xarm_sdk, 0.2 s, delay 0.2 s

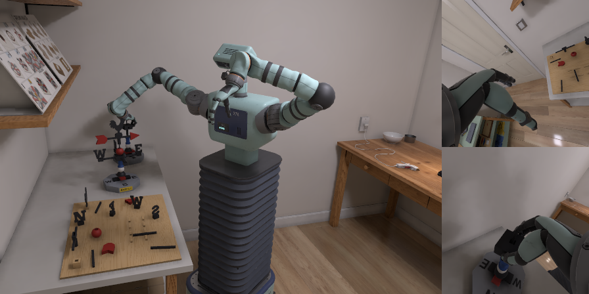R 120 -722 213, -12 -48 -87, -98 19 2, 41, tips 13 13 104, 18 67 105, 3 67 105. L 421 199 502, 0 0 -100, -100 0 0, 81, tips 13 10 103, 18 -89 104, 3 -90 105. Base. Camera 1312 885 807, -75 -57 -34, -62 79 4
right.set_servo_cartesian([120.3, -721.6, 212.6, 178.4, -29.7, -100.4])
right.set_gripper_position(435)
right.move_thumb(12.6, 12.7, 104.2)
right.move_index(17.9, 66.5, 105.2)
right.move_middle(3.3, 66.6, 105.2)
left.set_servo_cartesian([420.8, 198.9, 501.9, 179.8, 0.0, -89.9])
left.set_gripper_position(850)
left.move_thumb(12.7, 10.3, 103.3)
left.move_index(17.8, -89.0, 104.3)
left.move_middle(3.4, -89.5, 105.2)
base.move(0.0, 0.0, 0.0)

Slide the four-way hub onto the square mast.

right.set_servo_cartesian([119.8, -722.0, 211.7, 178.4, -29.7, -100.4])
right.set_gripper_position(279)
right.move_thumb(13.8, 31.4, 100.5)
right.move_index(17.2, 53.4, 103.2)
right.move_middle(3.6, 59.7, 103.9)
left.set_servo_cartesian([420.7, 198.9, 502.0, 179.8, 0.0, -89.9])
